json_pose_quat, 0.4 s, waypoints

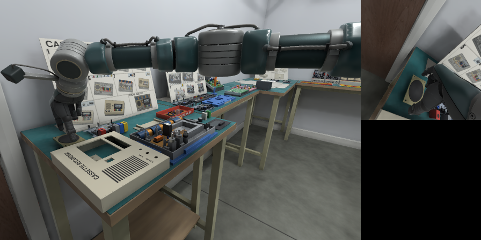R 724 153 44, -1 1 -100, 100 -1 -1, 63, tips 15 -6 124, 15 100 125, 6 44 74, -10 40 66, -22 39 59. Base. Camera 180 279 253, 62 -70 -34, -74 -67 3
{"arm": {"position": [0.724, 0.153, 0.044], "rotation": [0.007, -0.711, -0.704, -0.002], "gripper": 0.063, "thumb": [0.015, -0.006, 0.124], "index": [0.015, 0.100, 0.125], "middle": [0.006, 0.044, 0.074], "ring": [-0.010, 0.040, 0.066], "little": [-0.022, 0.039, 0.059]}, "base": [0.000, 0.000, 0.000]}

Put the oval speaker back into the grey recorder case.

{"arm": {"position": [0.725, 0.153, 0.024], "rotation": [0.007, -0.712, -0.702, -0.001], "middle": [0.006, 0.043, 0.074], "ring": [-0.010, 0.040, 0.065]}}
